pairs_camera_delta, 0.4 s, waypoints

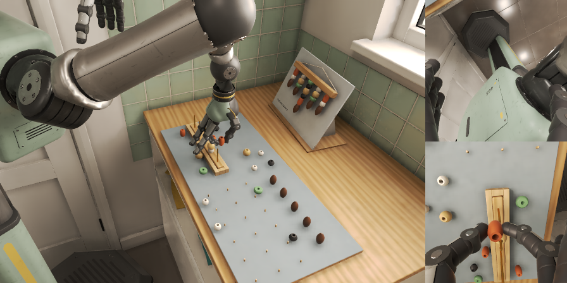R 25 -5 965, -3 79 62, -91 24 -34, 13, tips 0 -17 144, 23 89 140, 0 14 146, -23 83 144. L -246 -242 693, -17 85 50, -12 48 -87, 126, tips 0 76 145, 23 -74 147, 0 -74 147, -23 -74 147. Camera 728, 1 -78 -63

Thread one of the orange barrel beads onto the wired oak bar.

R: position x=-13 y=-6 z=+4 rotation rx=+0.0 ry=+0.4 rz=+1.1 grip=-13 thumb thumb_x=+0 thumb_y=+8 thumb_z=-3 index index_x=+0 index_y=-1 index_z=+1 middle middle_x=+0 middle_y=-11 middle_z=-5 ring ring_x=+0 ring_y=+5 ring_z=-4 | L: position x=+1 y=+0 z=+0
